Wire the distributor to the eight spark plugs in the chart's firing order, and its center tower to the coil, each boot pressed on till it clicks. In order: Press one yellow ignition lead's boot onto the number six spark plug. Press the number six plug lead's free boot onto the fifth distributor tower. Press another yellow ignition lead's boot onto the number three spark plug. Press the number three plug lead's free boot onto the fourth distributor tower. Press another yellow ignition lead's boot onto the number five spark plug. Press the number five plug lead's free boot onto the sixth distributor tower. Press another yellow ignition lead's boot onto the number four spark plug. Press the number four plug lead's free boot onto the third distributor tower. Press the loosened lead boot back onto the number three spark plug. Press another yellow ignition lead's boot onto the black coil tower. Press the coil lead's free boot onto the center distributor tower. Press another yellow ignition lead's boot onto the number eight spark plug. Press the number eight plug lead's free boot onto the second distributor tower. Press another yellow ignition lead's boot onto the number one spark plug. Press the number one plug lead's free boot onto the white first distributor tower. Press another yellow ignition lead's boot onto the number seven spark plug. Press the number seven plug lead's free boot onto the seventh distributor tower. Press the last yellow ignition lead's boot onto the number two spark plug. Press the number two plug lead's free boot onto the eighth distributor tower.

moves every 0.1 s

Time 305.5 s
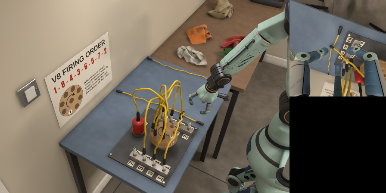C543 R565735485484596524430506429056t500464646i531517647m469518646e619604454

R480524524511472493500
R480527518509475494500
R482529513507479495500
R485526509505485497500
R488522506503491498500
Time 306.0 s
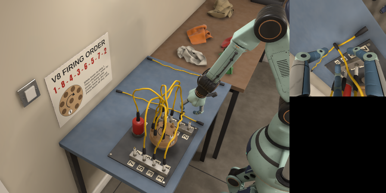C543 R556750497483593533472527408056t500464646i531517647m469518646e601614462

R492516504501496499500
R496510502
R498504501
hold
hold
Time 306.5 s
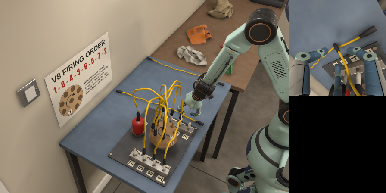C543 R553755498482593533476528407056t500464646i531517647m469518646e596617464

hold
hold
R499501502501494500500t500510500i495498500m504497500
R498503505502489500500
R497507508502485500500t500506500i495498500
R496510509502483500500t500503500i496497500m504498500
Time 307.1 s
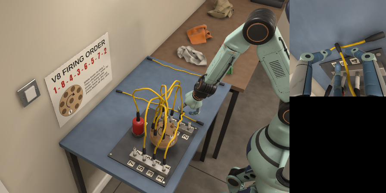C543 R552756500478592532489530405044t500473646i527516647m473516646e596619467

R496513507502488500500i496497500m504498500
R496515505501495501500m504498500
R498516504501498501500t500505499i493496498m506496498
R500514503t500501500i499500500m502499500
R500511502500500500500t500505499i493496498m506496498
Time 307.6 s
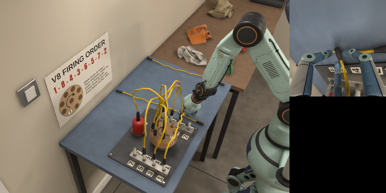C543 R551764503473591531500532405032t500476646i520512646m479512645e590625472

R500508501t500498501i502501501m499501501
hold
R500501500
hold
hold
hold
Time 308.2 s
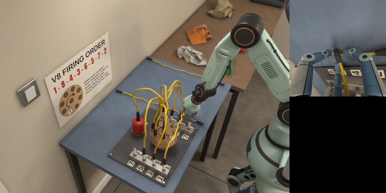C543 R551766504474591531500532405035t500474647i522512647m478513646e589626473

R500500500499498500500t500505500i496498500m504498500
R500499500498497500500
Rt500505500i495498500
Rt500505500i495497500m504497500
Rt500505500i495497500m504498500
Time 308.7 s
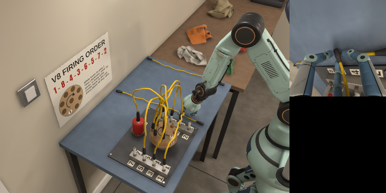C543 R551766504473592529503530405025t500480647i517510647m482511646e590626473

Rt500505500i495497500m504498500
Rt500505500i495497500m504498500
Rt500501500i495497500m504497500
Ri500500499m504497500
Rt500506497i493496496m505497497
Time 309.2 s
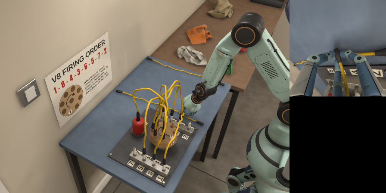C543 R551766504473592529503530405016t500483647i513508648m486508647e590626473

Rt500517492i482489488m516491490
Rt500524486i472484479m525486481
Rt500519490i477486485m520489487
hold
Rm518490488
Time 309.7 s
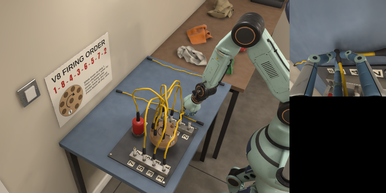C543 R551766504473592529503530405011t500487646i512507646m489506645e590626473

hold
hold
R500496500
R500489500
R503480499502503501500
R507471498504507502500
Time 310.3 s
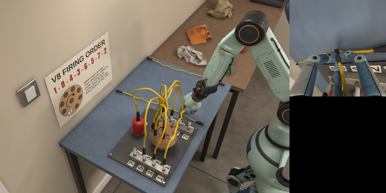C543 R551761503473591530501532405011t500487646i512507646m489507645e593622471

R511463494506512503500
R516460489508517503500t500519490i477485484m520489487
R521460482507522504500t500521488i474483481m522487485
R522462475504524505500t500523486i472482478m525486482
R520465467498524506500t500524485i470481476m526485480
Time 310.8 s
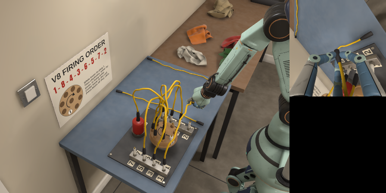C543 R560742498478586547471541413010t500487646i512507646m489506645e610608456

R515468462492523508500
R508470458488522511500m525486481
R500473455485520514500
R492475454484519516500
R485478455485517516500
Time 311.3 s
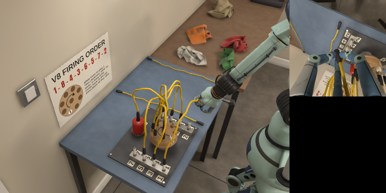C543 R564725475478589540432515428010t500487646i512506646m490506645e633601447

R478481455486517516500
R473484456487516515500
R468489458488516514500
R464495461488516514500
R462503468489515512500
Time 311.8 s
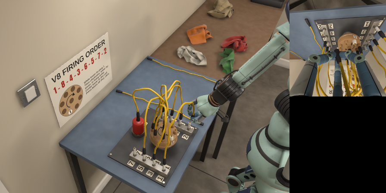C543 R548716450461588528413475458010t500487646i512506646m490506645e632601446

R462510475489514510500
R466516484491510508500
R470519491493507505500
R478519498496504503500
R485516502498502502500
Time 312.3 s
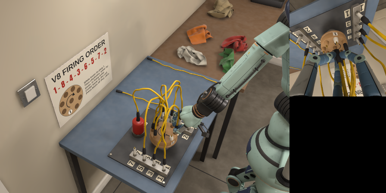C543 R531724442456587524411461478010t500487646i512506646m490506645e614605442

R491510502
R495506501t500519489i475486483m520488486
Rt500517490i478487485m518489487
R499501500
hold
